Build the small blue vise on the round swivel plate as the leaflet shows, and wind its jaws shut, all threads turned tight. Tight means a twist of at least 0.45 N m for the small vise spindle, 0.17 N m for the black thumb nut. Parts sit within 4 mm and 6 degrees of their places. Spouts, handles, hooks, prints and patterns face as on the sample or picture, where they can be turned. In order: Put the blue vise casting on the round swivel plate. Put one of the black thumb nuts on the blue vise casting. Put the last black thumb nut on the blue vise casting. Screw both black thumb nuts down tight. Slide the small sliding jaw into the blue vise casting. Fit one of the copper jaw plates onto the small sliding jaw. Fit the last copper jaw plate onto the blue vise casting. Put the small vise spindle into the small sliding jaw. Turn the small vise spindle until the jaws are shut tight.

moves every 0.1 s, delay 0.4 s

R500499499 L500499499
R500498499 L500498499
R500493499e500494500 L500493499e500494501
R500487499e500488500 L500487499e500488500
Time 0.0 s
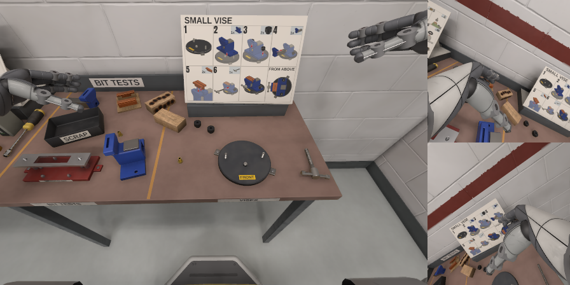C550 R568535339417544535545514588104t509490633i525612635m507613635r489613631e642580271 L415561340576549543550498413104t509510633i525388635m506387635r489387631e349590240

R500480498e499482500 L500480499e500481500
R500476498e500478501 L500476498e500477501
R500471499e501473502 L500471499e499473503
R500473499e501473502 L500472499e499474503
R500475499e500477501 L500476499e499476502
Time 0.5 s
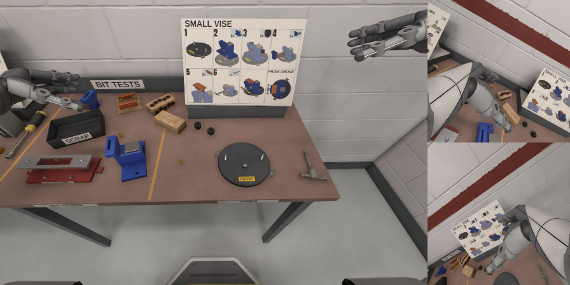C550 R568535339417544535544514588104t509490633i525612635m507613635r489613631e642579271 L415561340576549543550498413104t509510633i525388635m506387635r489387631e349590240

R501478499e500479501 L500478499e500478501
R501479499e500480500 L501479499e500480500
R500479499e500480500 L501478499e500479501
R500478499e500479500 L500478499e500479501
R500478498e500480500 L500479499e500480500
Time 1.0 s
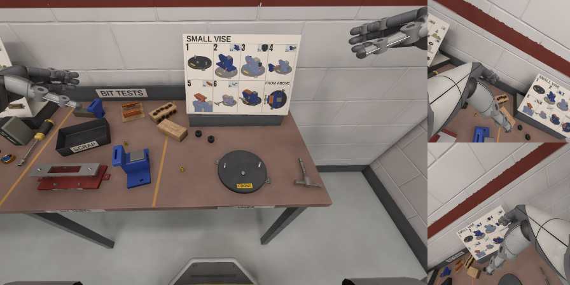C550 R568533339417544535544514589104t509490633i525612635m507613635r489613631e642579271 L415560340576549543550498414104t509510633i525388635m506387635r489387631e349590241

R500479498e499480500 L500479499e501480500
R500476499e500478501 L500476498e500477501
R500477499e500478501 L500476498e500477501
R500479499e500480500 L500478499e500479501
R500478499e500480500 L500478499e500479501
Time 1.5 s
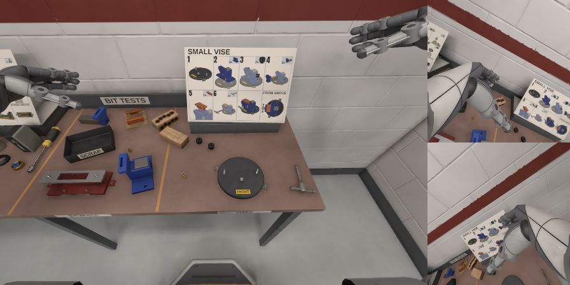C550 R568534339417544535544514588104t509490633i525612635m507613635r489613631e642578271 L416560340576549543550498413104t509510633i525388635m506387635r489387631e349589241

R500478499e500479500 L500478499e500479500
R500481498e499482499 L500481499e501481499
R501487498e499488498 L500487499e502486498
R501493498
R500498499
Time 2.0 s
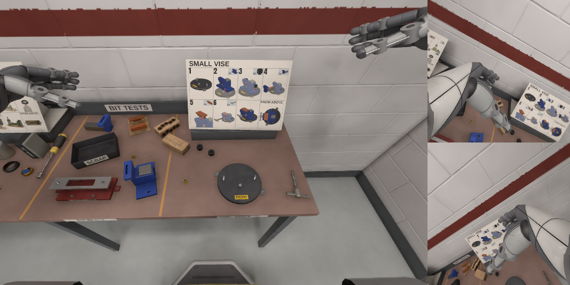C550 R568534339417544535544514589104t509490633i525612635m507613635r489613631e642578271 L415560340576549543550498414104t509510633i525388635m506387635r489387631e349588241

L500499499
hold
hold
hold
L502498498500500499500
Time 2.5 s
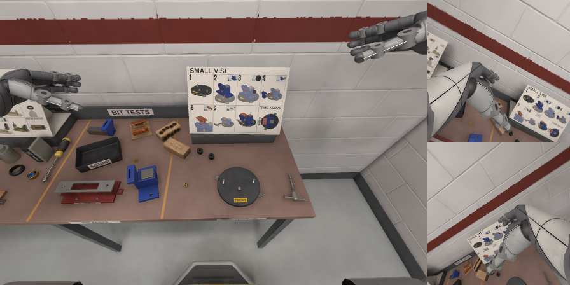C550 R568535339417544535544514588104t509490633i525612635m507613635r489613631e642579271 L415562340576549543550498413104t509510633i525388635m506387635r489387631e349590240

L508497496499502495500e500499501
L516495494498504489500e500498501
L524491491496506483500e500498502
L531487487493508476500e500499503
L535482484489510469500e500498504
L536477482485511462500e499498503
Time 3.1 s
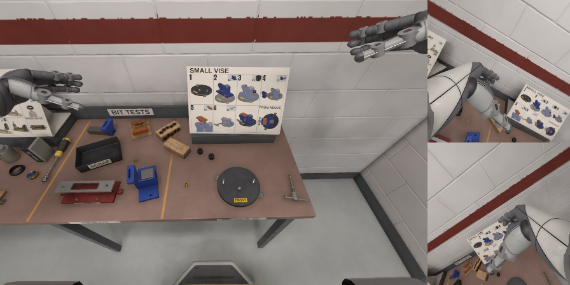C550 R568535339417544535544514588104t509490633i525612635m507613635r489613631e642579271 L418561339579546541548495413104t509510633i525388635m506387635r489387631e349590240

L533471481480510456500e500498503
L527466483474510451500e500499503
L519463489468510447500e500499504
L508463498462509444500e500499504
L496468509456507442500e500500503
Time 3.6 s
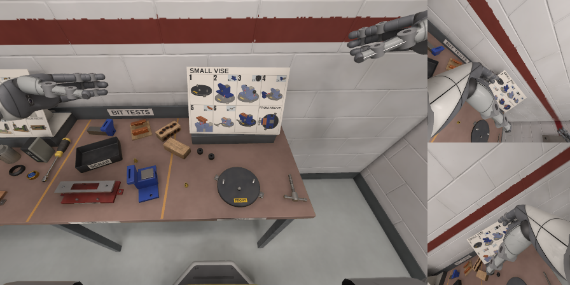C550 R568535339417544535544514588104t509490633i525612635m507613635r489613631e642579271 L437549330598498521518453413104t509510633i525388635m506387635r489387631e348588241

L486478521450506441500e500500503
L479492532445505441500e500500503
L475509542442503442500e500500504
L473529547440500445500e500499503
L475549547438498448500
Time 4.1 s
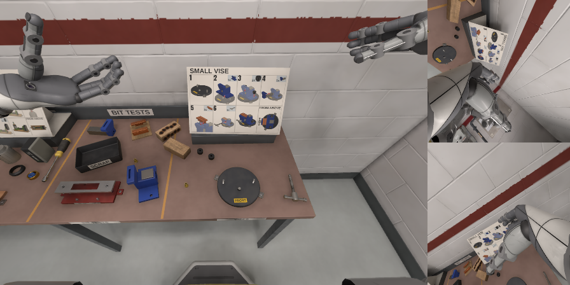C550 R568535339417544535544514588104t509490633i525612635m507613635r489613631e642580271 L438530332562432539442427465104t509510633i525388635m506387635r489387631e348586242

L478564541438496451500
L483576532440494454500
L488582521442492459500e499498501
L494583509446491465500e499497501
L498580499450491470500
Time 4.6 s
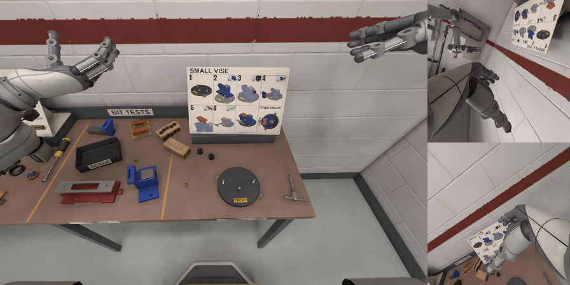C550 R568535339417544535545514588104t509490633i525612635m507613635r489613631e642579270 L424549358509478597400502509104t509510633i525388635m506387635r489387631e348585243

L500571492456490475500
L501559487463491480500
L502546486470493485500
L502534487478495490500
L502520491487496494500
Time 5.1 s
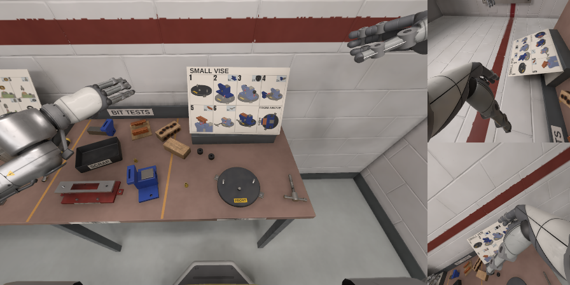C550 R568535339417544535544514588104t509490633i525612635m507613635r489613631e642579270 L420593362507561579420551467104t509510633i525388635m506387635r489387631e347585243

L501508495494498498500
hold
L500499499
hold
hold
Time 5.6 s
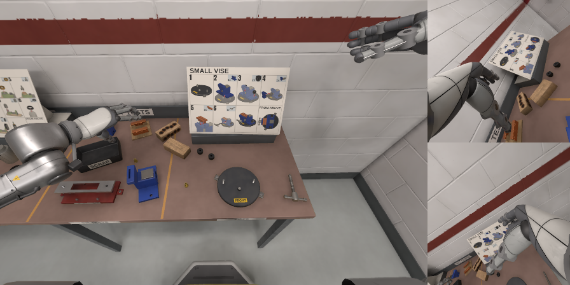C550 R568535339417544535544514588104t509490633i525612635m507613635r489613631e642579271 L422610356513583554433548443104t509510633i525388635m506387635r489387631e347583243

hold
hold
L500498498
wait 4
R496499497499499502500
R490499494498496506500e500501499
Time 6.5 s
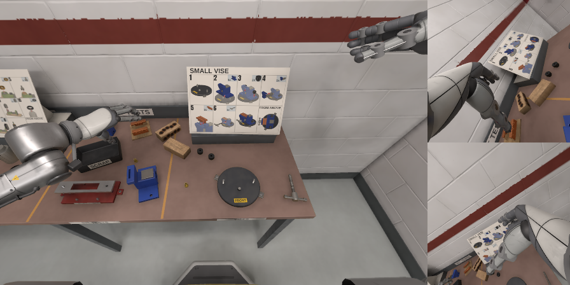C550 R568535339417544535544514588104t509490633i525612635m507613635r489613631e642580271 L422610356513583554433547443104t509510633i525388635m506387635r489387631e347583244

R481499490495493511500e501501497
R474499485492491516500e502500494
R468496479488489522500e501502495
R465493475483487529500e501504493
R465488473476486535500e502505492
R469482473470486540500e502504490
R477476477462487545500e502505488
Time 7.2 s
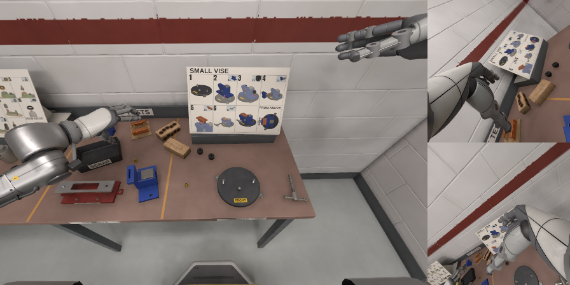C550 R558535334408531522531529591104t509490633i525612635m507613635r489613631e642580269 L422610356513583554433547443104t509510633i525388635m506387635r489387631e347583243

R487472487455488548500e502506487
R499472501447490550500e502506487
R510478519440493551500e502506487
R520491537434496551500e502506486
R527509552430499550500e502506485
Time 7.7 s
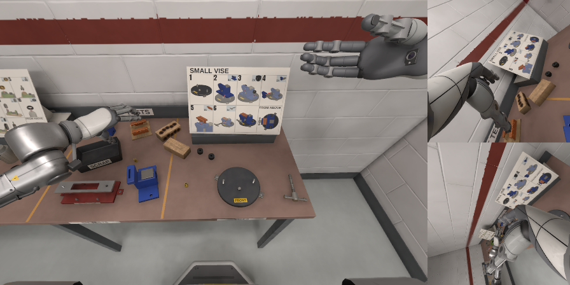C550 R543524321405468501476574563104t509490633i525612635m507613635r489613631e644581263 L422610356513583554433547443104t509510633i525388635m506387635r489387631e347583244

R532532561427502548500e502505485
R533557563427505545500e502505485
R531579558427507542500e502504486
R527595546430510539500e503502485
R523604530433512534500e503500485
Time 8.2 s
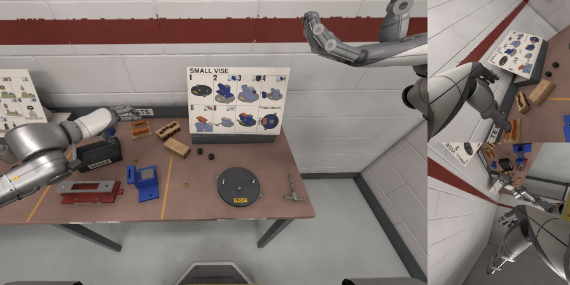C550 R551516336450431553415552488104t509490633i525612635m507613635r489613631e645582257 L422610356513583554433547443104t509510633i525388635m506387635r489387631e347583244

R518607513438513529500e503499486
R513601497445513523500e502499489
R510588488452512519500e502498491
R506573483460510514500e502497494
R503554482470509510500e501497497
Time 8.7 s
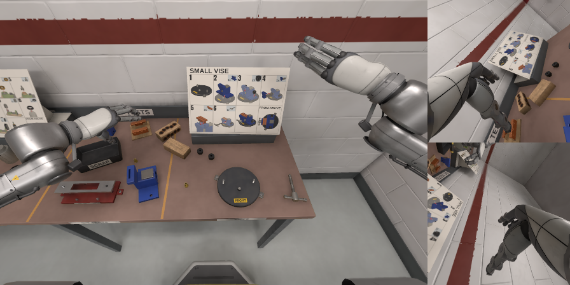C550 R568566365488526596411454501104t509490633i525612635m507613635r489613631e646584248 L422610356513583554433547443104t509510633i525388635m506387635r489387631e347583243

R502536485480506506500e501498498
R501518491489503503500e501498500
R501506496e501498501
hold
hold
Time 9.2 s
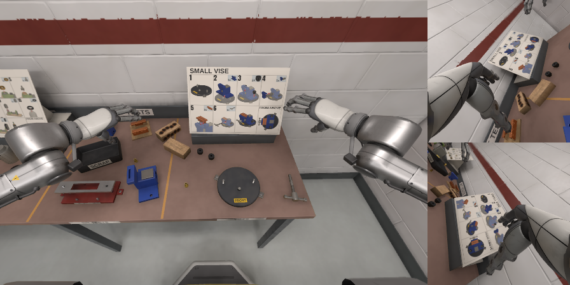C550 R572607358487580559431450552104t509490633i525612635m507613635r489613631e647584244 L422610356513583554433547443104t509510633i525388635m506387635r489387631e347583244

hold
hold
hold
R500498498
hold
hold
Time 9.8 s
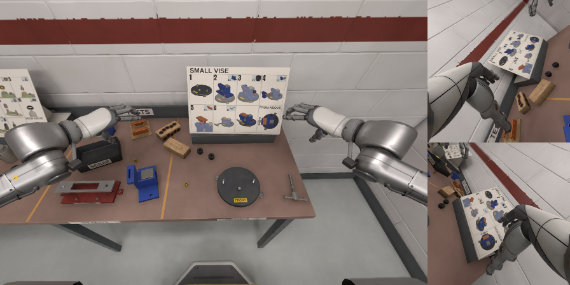C550 R572610356486583554432452556104t509490633i525612635m507613635r489613631e647583244 L422610356513583554433547443104t509510633i525388635m506387635r489387631e347583244

hold
L500500498500501500500t500497501i500503501m500503500r500503500
L500500498499503501500t501494501i500506501m500506500r500506500
L501501497499506504500t501491500i500509500m500509500r500509500
L502502496499508506500t502490500i500510500m500510500r500510500
R500499499 L503504494498511508500t500497500i500499500m500501500r500505500
L503505493497514509500t501481501i500510501m500507500r500505500
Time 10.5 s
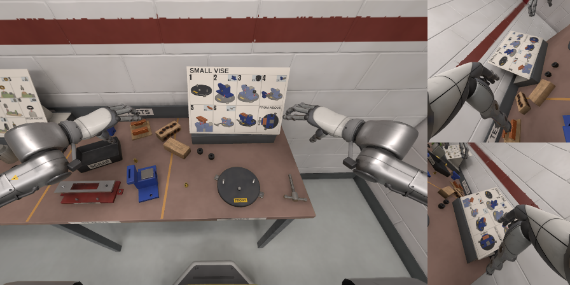C550 R572609356487583554432452556104t509490633i525612635m507613635r489613631e647583244 L422610355513583553431547444100t509507634i525391636m506390635r489390631e346580244

L503505493497516509500t500498500i500503500m500503500r500502500
L502505493497516509500t500500499i500501499m500504500r500502500e500446524
Re500499501 L502505493496516510500i500498499r500501500e504451524
L502505492496517510500t500488500i500504500m500504500e506461524
L503505492496517509500t500501500i500501500m500501500
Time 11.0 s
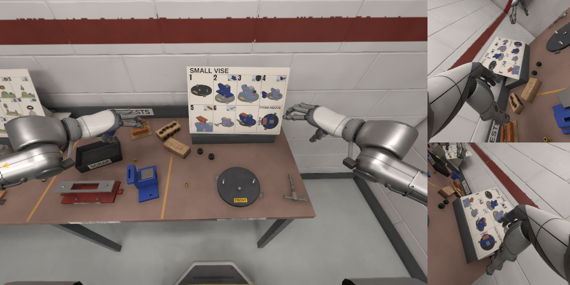C550 R572609356487583554432452556104t509490633i525612635m507613635r489613631e647583244 L423613353512587548415534459071t512490635i525404637m506401635r489400631e343559252

L504504492496517509500
L505505491496518509500m500498500
L504505491496518508500
L504506492495518508500
R500499499 L504506493495518508500
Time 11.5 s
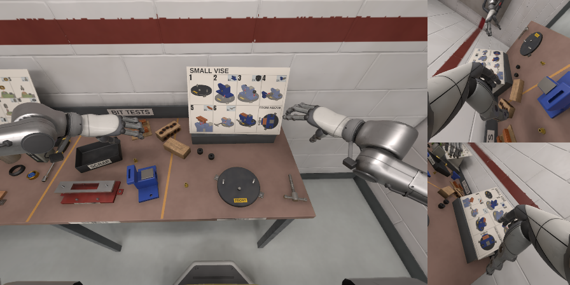C550 R572610356487583554432452556104t509490633i525612635m507613635r489613631e647583244 L424616349510591540403517484074t511493634i525403636m506403635r489401631e345543261

L504506494496518508500
L503506494496517507500
L503506493496517507500
L503505493496518506500
L503505493496518506500
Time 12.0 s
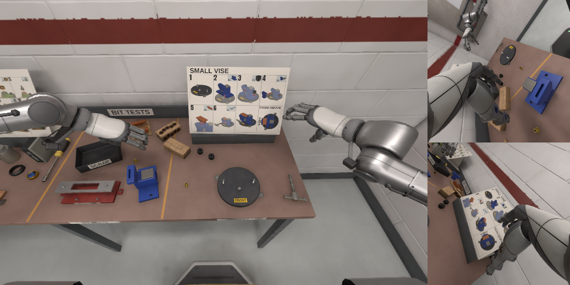C550 R572609356487583554432452556104t509490633i525612635m507613635r489613631e647583244 L426620345508595531401503516078t511496634i525402636m506402635r489401631e348547270

L503506493495518506500
L503506493495518506500
L503507492495518505500e512508522
L503506493496518505500e512507521
L504506493496518504500e514506523
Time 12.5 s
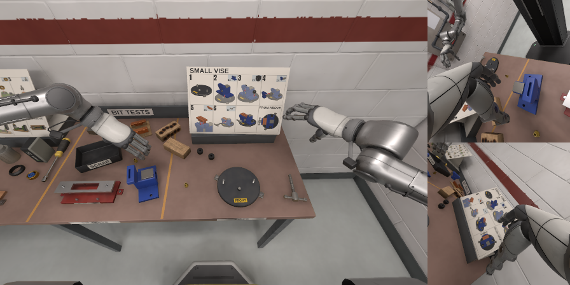C550 R572609356487583554432452556104t509490633i525612635m507613635r489613631e647583244 L427623342506597522412495547078t511496634i525402636m506402635r489401631e351552279

L503507493495518504500
L503505493495519504500
L503505493496519504500
L504506493496518503500
L503506493495518503500
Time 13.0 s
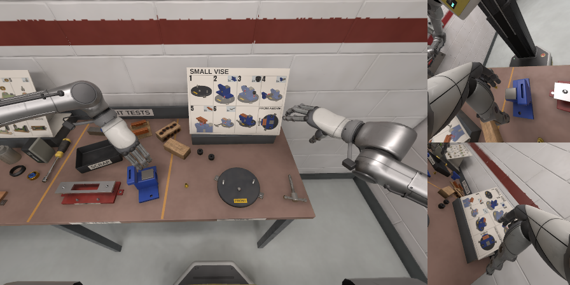C550 R572610356487583554432452556104t509490633i525612635m507613635r489613631e647583244 L429627338504599513432494573078t511496634i525402636m506402635r489401631e357555289

L503506493495517503500
L502505494496515502500
L502504495497511501500
L501502496498508501500
L501501497499505501500
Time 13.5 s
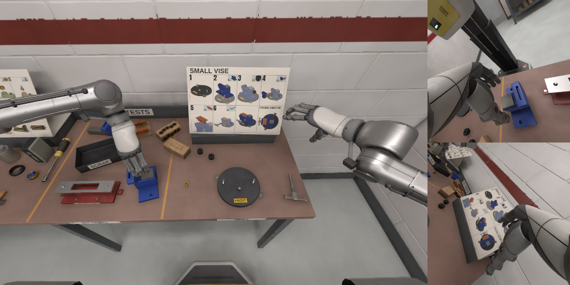C550 R572610356487583554432452556104t509490633i525612635m507613635r489613631e647583244 L430630334501600503460497592078t511496634i525402636m506402635r489401631e364559298

hold
hold
hold
L499502499t501497500i500502500m500503500r500504500
L499506499t501495500i500504500m500505500r500505500
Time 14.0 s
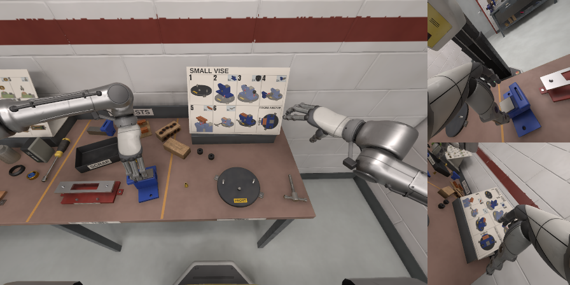C550 R572610356486583554432452556104t509490633i525612635m507613635r489613631e647583244 L431632333500600500473500596078t511496634i525402636m506402635r489401631e367561301

L499512499m500505500r500505500
L499517499t501496500i500504500m500504500r500504500
L499520499500501500500t500501500i500499500m501500500
L499520499t500492500i500504500m500502500
L499519499t500499500i500501500
L500519499t500498500i500501500m500501500e504508502
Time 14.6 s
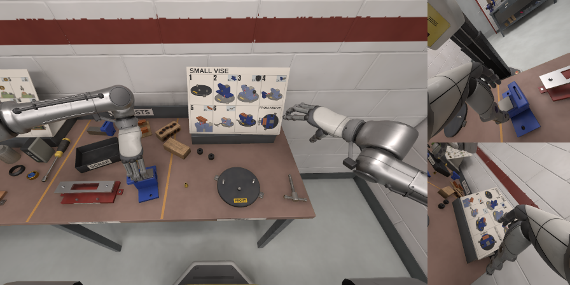C550 R572610356486583554432452556104t509490633i525612635m507613635r489613631e647583244 L430634333500600500472500596070t512492634i525405636m506406635r489406631e367563301

L500518499t500502500i500501500
L499517499
L499516499
L500513499
L500509499
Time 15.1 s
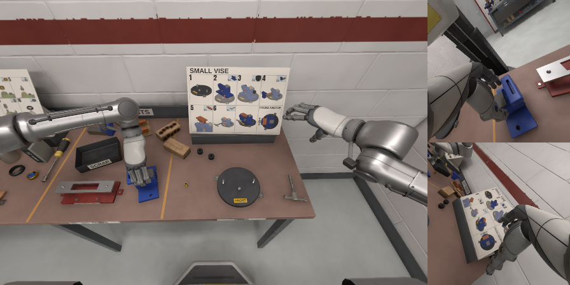C550 R572610356487583554432452556104t509490633i525612635m507613635r489613631e647583244 L430646333500600500473500596064t512488634i525408636m507409635r489408631e369569302

L500505499
L499502499
hold
hold
L500499499
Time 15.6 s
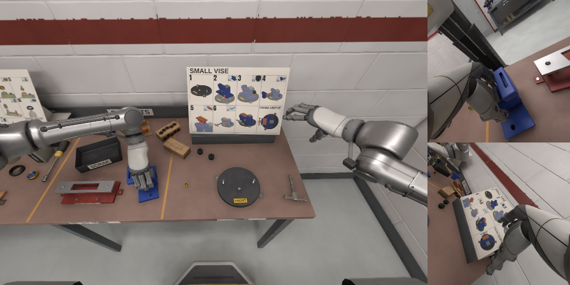C550 R572610356486583554432452556104t509490633i525612635m507613635r489613631e647583244 L430653333500600500473500596064t512489634i525409636m507409635r489408631e370573302

Lt500498500i500501500m500502500r500502500
Lt501495500i500504500m500505500r500505500
Lr500505500
Lt501496500i500505500m500505500r500505500
Lt501496500i500505500m500505500r500505500
Li500505500m500505500r500505500
Lt501496500i500505500m500505500r500505500
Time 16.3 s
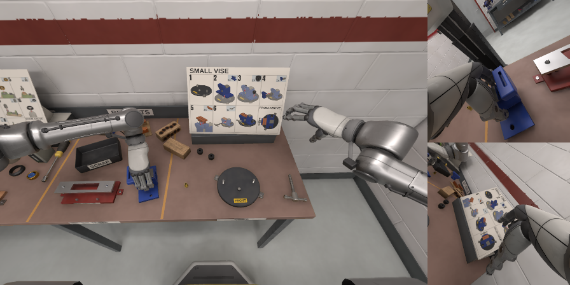C550 R572610356486583554432452556104t509490633i525612635m507613635r489613631e647583244 L430653333500600500473500596058t513486634i525411636m507412635r489412631e370573301

Lt501496500i500506500m500505500r500505500
Li500506500m500502500r500505500
Lt499500500i500502500r499500500
Lt501483497i499510498m500505499r500502499
Lt503466490i498519495m499510497r500505499
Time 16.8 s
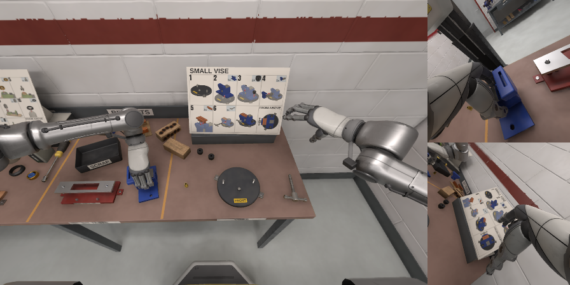C550 R572610356486583554432452556104t509490633i525612635m507613635r489613631e647583244 L430653333500600500473500596046t513480634i525419636m507419636r489419631e370573302

Lt505455482i498526491m499514495r500507499
Lt505457483
Lt505456483i498528491m500516495r500507499
Lt505456482
Lt505456482
Lt505456482r500508498
L499497499t505456482
L499494499t505456482
L500488499t505456482
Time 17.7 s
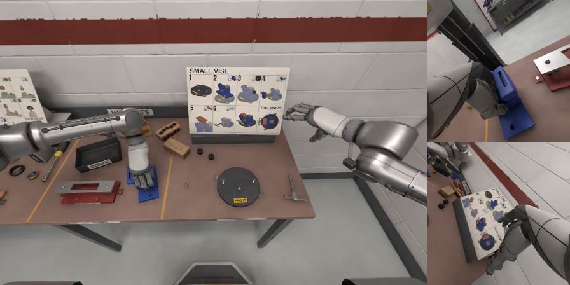C550 R572610356486583554432452556104t509490633i525612635m507613635r489613631e647583244 L430653333500600500473500596040t514477634i525421635m507421635r489421631e370573302

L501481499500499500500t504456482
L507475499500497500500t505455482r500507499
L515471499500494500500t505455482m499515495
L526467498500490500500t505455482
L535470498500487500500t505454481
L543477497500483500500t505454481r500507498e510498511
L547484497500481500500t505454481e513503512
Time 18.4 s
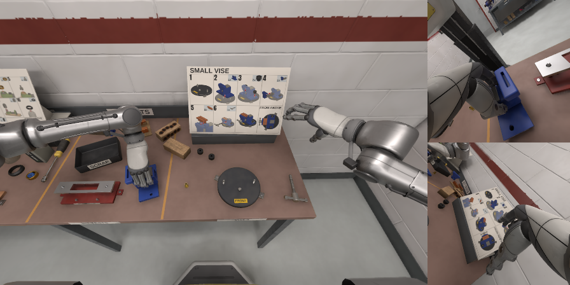C550 R572609355487583554432453556104t509490633i525612635m507613635r489613631e648583243 L432649332500600500470500595040t514478634i525422636m507421636r489421631e370570301

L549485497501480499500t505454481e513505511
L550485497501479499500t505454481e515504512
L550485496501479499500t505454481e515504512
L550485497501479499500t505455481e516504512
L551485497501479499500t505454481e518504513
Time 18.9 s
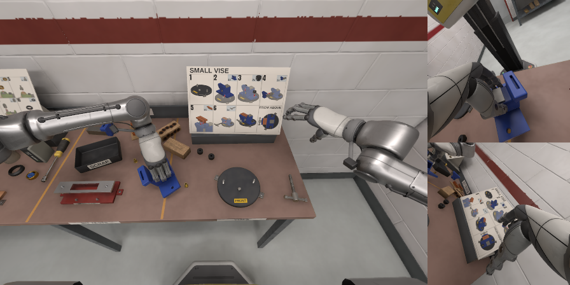C550 R572609355487583554432452556104t509490633i525612635m507613635r489613631e647583243 L452640332499600500446500584040t514478634i525422636m506421636r489421631e374570305

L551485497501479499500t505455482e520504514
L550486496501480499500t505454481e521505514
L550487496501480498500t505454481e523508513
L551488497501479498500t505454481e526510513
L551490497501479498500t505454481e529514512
